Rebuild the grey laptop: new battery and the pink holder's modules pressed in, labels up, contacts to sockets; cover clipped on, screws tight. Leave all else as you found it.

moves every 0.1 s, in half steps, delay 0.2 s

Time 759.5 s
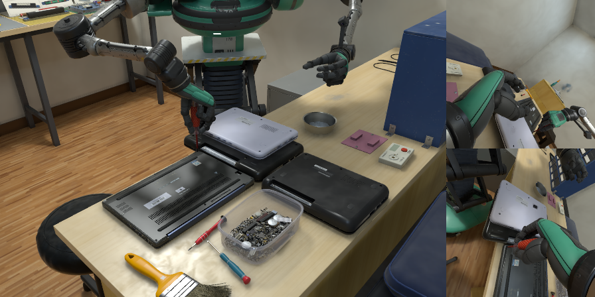C531 R480624481491599489589513544009t515533624i524558625m506556625r490543556l478542551e398572522 L558594509410500456456500590042t515482624i523425626m506425625r490460566l479461560e615562624

R499512502500502500500
R499512502500512500500
R497512500502520501500
R497512500502524501500
R499512502502526501500
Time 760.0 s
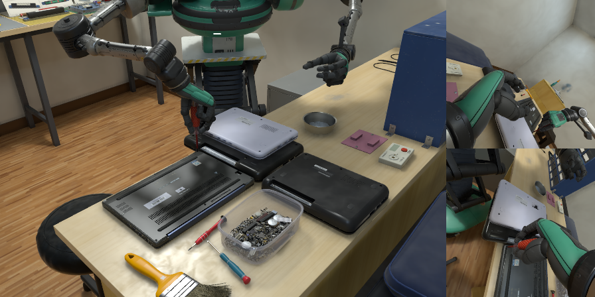C531 R480624481491599488591513540009t515533624i524558625m506556625r490543556l478542551e398572523 L558594509410500456456500590042t515482624i523425626m506425625r490460566l479461560e615562624

R497512503500526500500
R497512503500524500500
R497512503502514501500
R497512503502506501500
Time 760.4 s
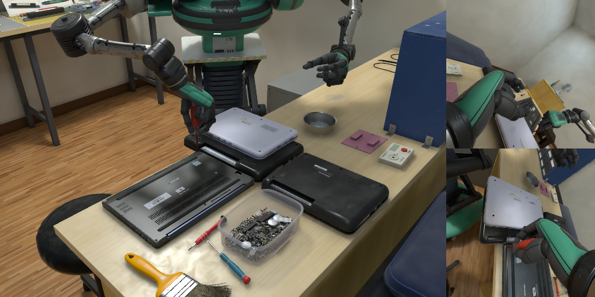C531 R480624481489599490596513523009t515533624i524558625m506556625r490543556l478542551e395572525 L558594509410500456456500590042t515482624i523425626m506425625r490460566l479461560e615562624

hold
hold
R497512500502510501500
R497512500502520501500t503520492
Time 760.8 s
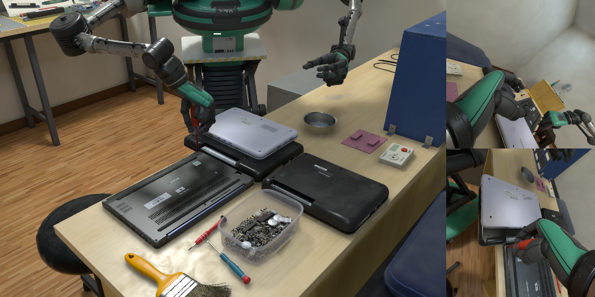C531 R480624481488599490598513516009t515533624i524558625m506556625r490543556l478542551e394572526 L558594509410500456456500590042t515482624i523425626m506425625r490460566l479461560e615562624

R499512502502524501500
R499512502502526501500
R497512503503526500500
R497512503503524500500
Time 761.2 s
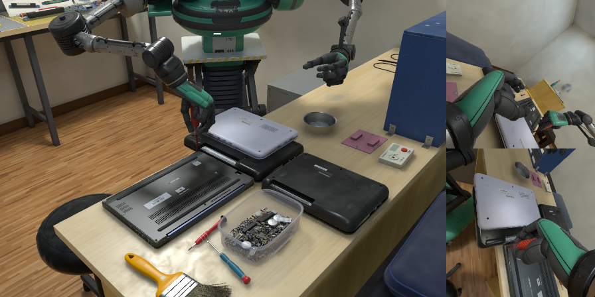C531 R480624481487599492599513505009t515533624i524558625m506556625r490543556l478542551e393572527 L558594509410500456456500590042t515482624i523425626m506425625r490460566l479461560e615562624

R497512503502516501500
hold
hold
R499512502502510501500
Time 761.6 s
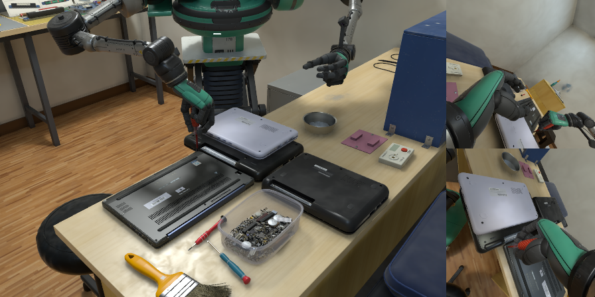C531 R480624481486599494599513489009t515533624i524558625m506556625r490543556l478542551e392572529 L558594509410500456456500590042t515482624i523425626m506425625r490460566l479461560e615562624

R499512502502520501500
R499512502503524500500
R499514502503526500500
R499514502502526501500
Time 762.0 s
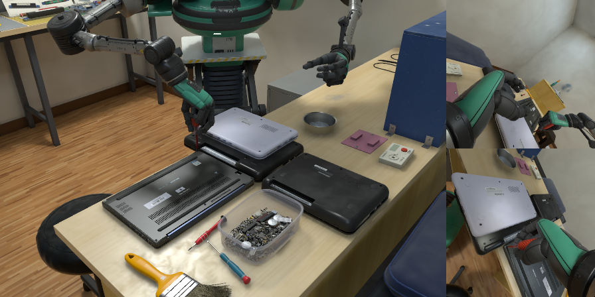C531 R480624481486599495597513482009t515533624i524558625m506556624r490543556l478542551e392572529 L558594509410500456456500590042t515482624i523425626m506425625r490460566l479461560e615562624

R499514502502524501500e499498502
R499514502502516501500
hold
hold
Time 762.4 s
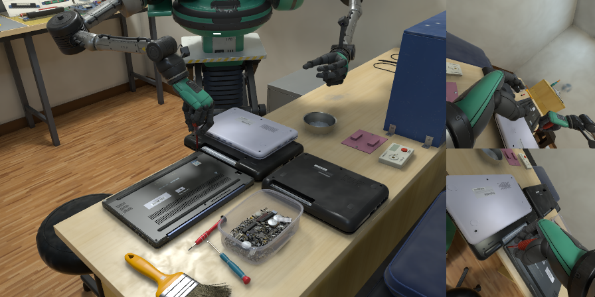C531 R480624481485599497593513467009t515533624i524557625m506555624r490543556l478542551e391571530 L558594509410500456456500590042t515482624i523425626m506425625r490460566l479461560e615562624

R497512503503510500500
R499512502503520500500
R499512502502526501500
R499512502502526501500
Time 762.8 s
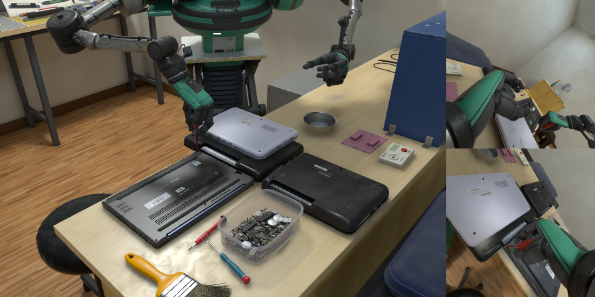C531 R480624481485599498591513460009t515533624i524558625m506556624r490543556l478542551e391571530 L558594509410500456456500590042t515482624i523425626m506425625r490460566l479461560e615562624

R499512502502526501500
R499510502502524501500
R499510502502514501500
R499510502503506500500
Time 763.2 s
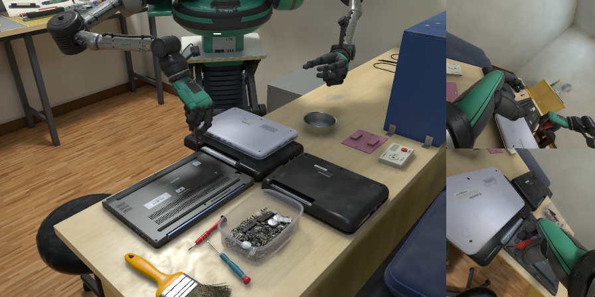C531 R480624481485599501582513444009t515533624i524558625m506556624r490543556l478542551e391572530 L558594509410500456456500590042t515482624i523425626m506425625r490460566l479461560e615562624

hold
hold
R497512503502510501500
R499512502502520501500
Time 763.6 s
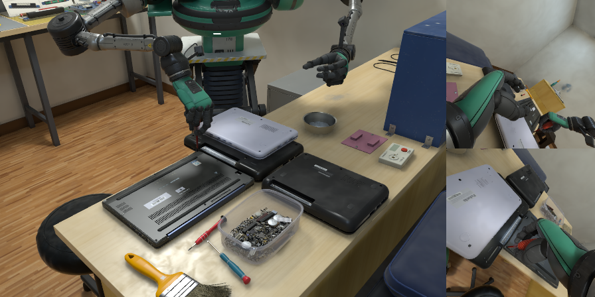C531 R480624481485599503578513438009t515533624i524558625m506556625r490543556l478542551e391572530 L558594509410500456456500590042t515482624i523425626m506425625r490460566l479461560e615562624

R499512502502526501500
R499512502502526501500
R499514502502526501500
R499514502503524500500
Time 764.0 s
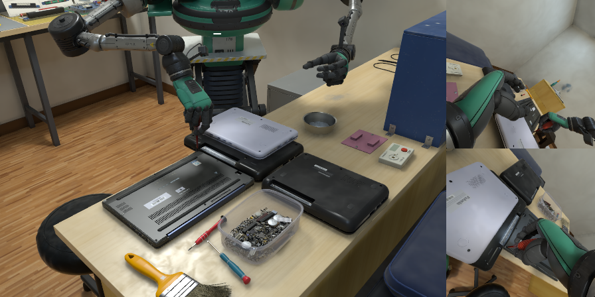C531 R480624481485599504570514430009t515533624i524558625m506556624r490543556l478542551e392573530 L558594509410500456456500590042t515482624i523425626m506425625r490460566l479461560e615562624

R499514502503516500500
hold
hold
R499502504t503520493m500496498
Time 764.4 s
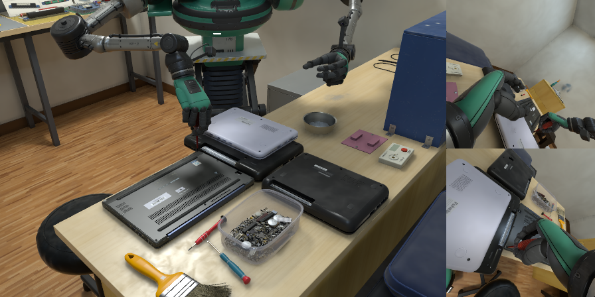C531 R480624480486599507558514420009t515533624i524557625m506555624r490543556l478542551e393575529 L558594509410500456456500590042t515482624i523425626m506425625r490460566l479461560e615562624

R499490504t503519494
R499484502t503518494
R500480500
R500488500t502517495m500496499
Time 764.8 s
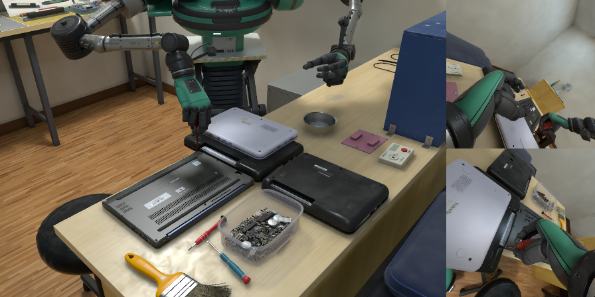C531 R480624481486599508558515420009t516533624i524558625m506556625r490543556l478542551e393575529 L558595508410500456456500590042t515482624i523425626m506425625r490460566l479461560e615562624

hold
hold
hold
R502500501500456500500
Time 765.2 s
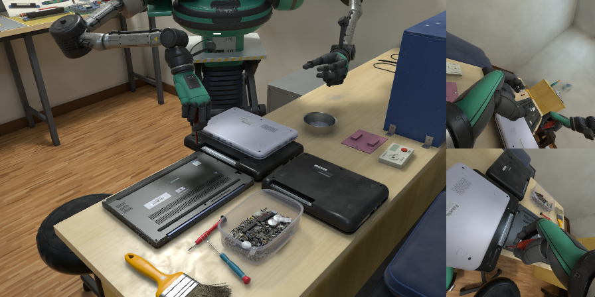C531 R480621481486599508558514420009t516532624i524558625m506556625r490543556l478542551e393574529 L558594509410500456456500590042t515482624i523425626m506425625r490460566l479461560e615562624

R502502504500412500500
R500504503500394500500i497490496
R500504500500392500500
R501504498501390498500i498490496e515492479
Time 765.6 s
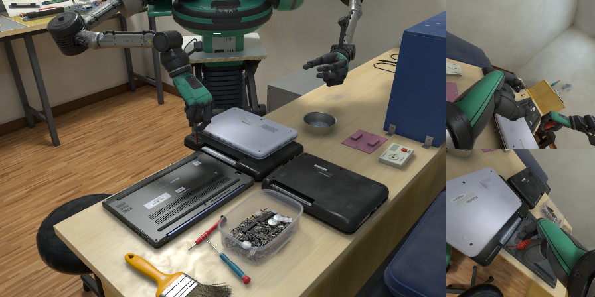C531 R480622481483599502584515448009t516533624i524558625m506556625r490543556l478542551e392572529 L558594509410500456456500590042t515482624i523425626m506425625r490460566l479461560e615562624

R501504498501392498500
R500504500501392498500
R499502502501398498500
R500500500501434498500
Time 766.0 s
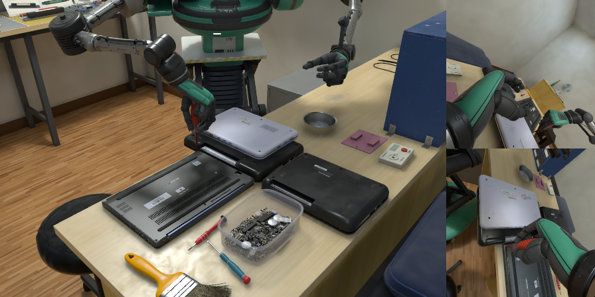C531 R480623481487599490596515523009t516533624i524558625m506556625r490543556l478542551e395571525 L558594508410500456456500590042t515482624i523425626m506425625r490460566l479461560e615562624

hold
hold
R499498502
Rt502519493i498489495m500495497
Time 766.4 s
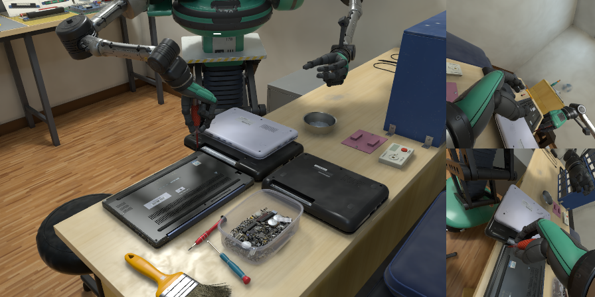C531 R480623481493599486580514558009t516533624i524558625m506556625r490543556l478542551e401572520 L558595508410500456456500590042t515482624i523425626m506425625r490460566l479461560e615562624

R499504502t502520493i497488496
R499508502
Ri497488495m500494497
hold
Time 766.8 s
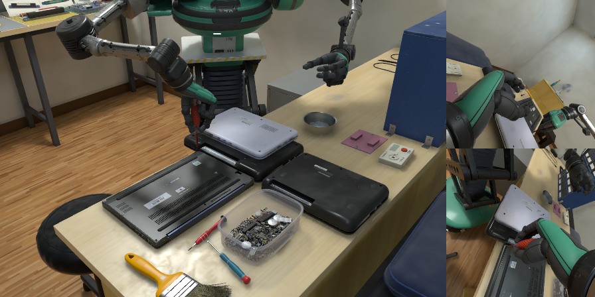C531 R480624481492599487580514558009t516533624i523559626m506556625r490543556l478542551e401572521 L558595508410500456456500590042t515482624i523425626m506425625r490460566l479461560e615562624

hold
R500504500500506500500
R500506500500512500500
R499508502500516500500
R499510502500516500500
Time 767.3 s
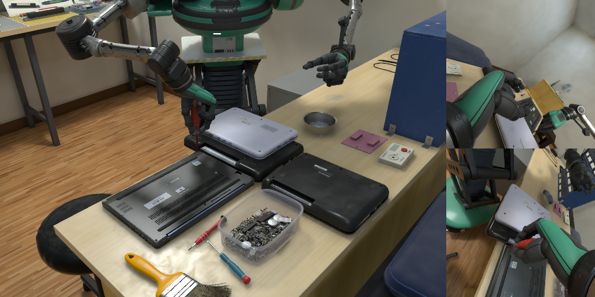C531 R480624481492599487581514557009t516533624i523558625m506556625r490543556l478542551e400573521 L558594508410500456456500590042t515482624i523425626m506425625r490460566l479461560e615562624

R500514500500516500500
R500516500502514501500
R499516502502510501500
hold
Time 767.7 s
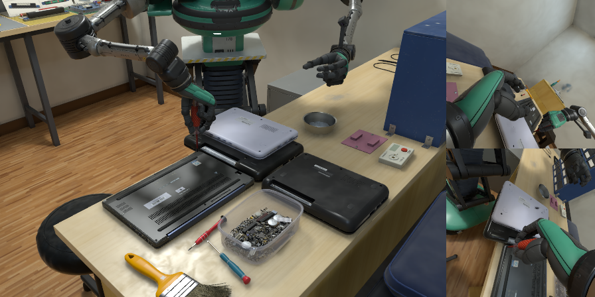C531 R480624481491599487587514547009t516533624i523558625m506556624r490543556l478542551e399573522 L558594509410500456456500590042t515482624i523425626m506425625r490460566l479461560e615562624

hold
R497514500502510501500
R497514500502520501500
R497512500501526498500
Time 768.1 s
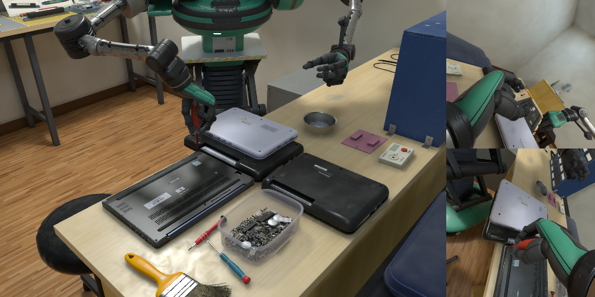C531 R480624481490599487589514543009t515533624i523558625m506555624r490543556l478542551e398573523 L558594509410500456456500590042t515482624i523425626m506425625r490460566l479461560e615562624

R497512500501526498500
R497512500502526501500
R497510500502524501500i499489496m500495498
R497510500502516501500e492494504
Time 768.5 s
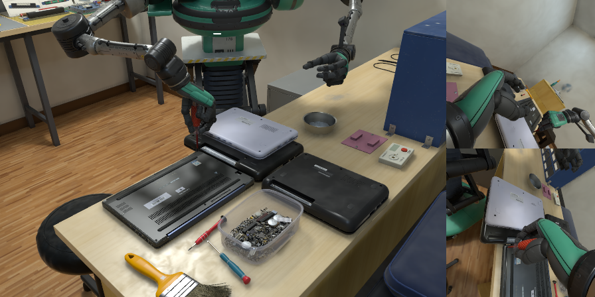C531 R480624481489599489595514528009t515533624i523558625m506556624r490543556l478542551e396573525 L558594509410500456456500590042t515482624i523425626m506425625r490460566l479461560e615562624

hold
hold
hold
R499512502502510501500
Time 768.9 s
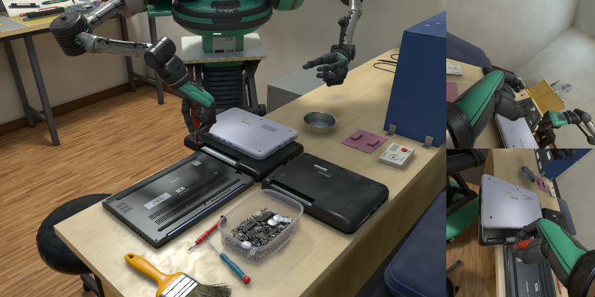C531 R480624481487599491598514517009t514533624i524557625m506556625r490543556l478542551e395571525 L558595509410500456456500590042t515482624i523425626m506425625r490460566l479461560e615562624

R499512502502520501500
R499512502502526501500
R499512502501526498500t504521492m500494497
R499512502503526500500
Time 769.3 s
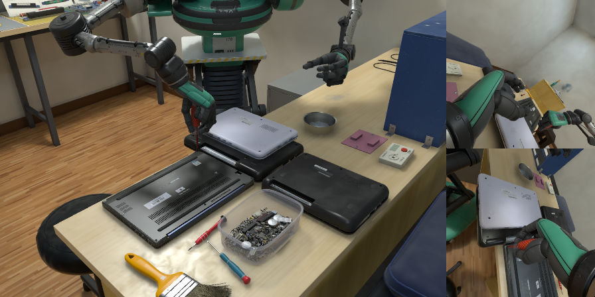C531 R480624481486599491598515510009t514533624i524557625m506556625r490543556l478542551e394571526 L558594509410500456456500590042t515482624i523425626m506425625r490460566l479461560e615562624

R499512502502524501500
R499512502502516501500
hold
hold
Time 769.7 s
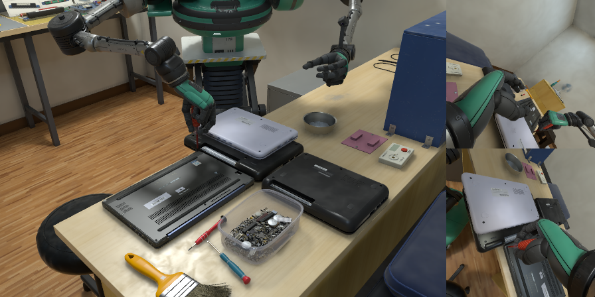C531 R480624481485599494599515492009t515533624i524557625m506556625r490543556l478542551e393571527 L558594509410500456456500590042t515482624i523425626m506425625r490460566l479461560e615562624

R499512502503510500500
R499512502503520500500
R499512502502524501500
R499512502502526501500t505521492
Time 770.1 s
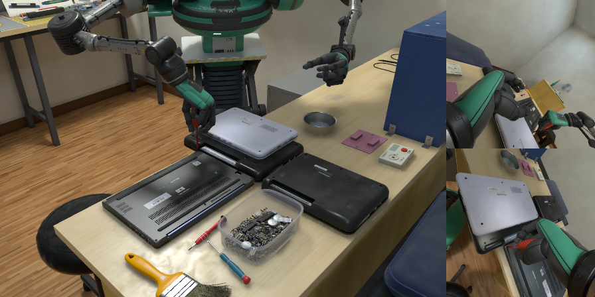C531 R480624481485599495598514486009t515533624i524557625m506556625r490543556l478542551e393571528 L558594509410500456456500590042t515482624i523425626m506425625r490460566l479461560e615562624

R499512502500526500500
R497512500500524500500
R497512500503516500500
R499512502503506500500
